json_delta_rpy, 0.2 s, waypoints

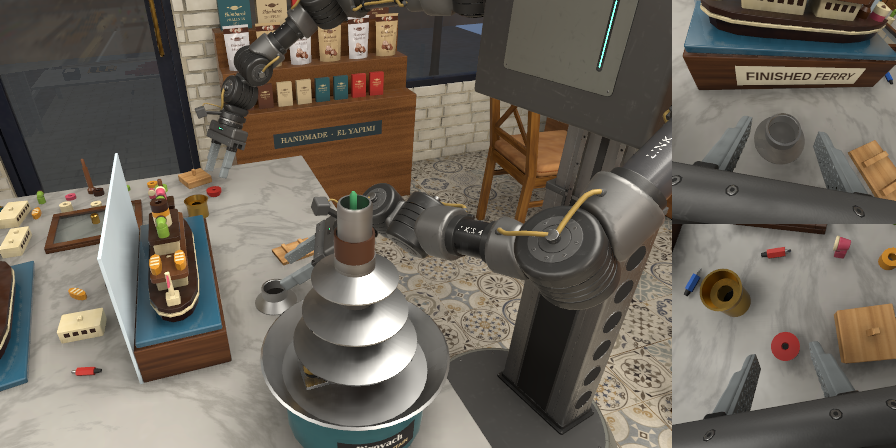R 548 -646 67, 47 13 -88, 26 -97 0, 55. L 568 -136 79, 71 -40 -58, -50 -87 0, 69. Base. Camera 833 530 615, -41 -75 -53, -87 49 -2

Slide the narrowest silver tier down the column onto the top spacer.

{"right": {"position": {"x": 0.1, "y": 0.0, "z": -0.2}}, "left": {"position": {"x": 5.3, "y": -3.5, "z": -6.2}}}
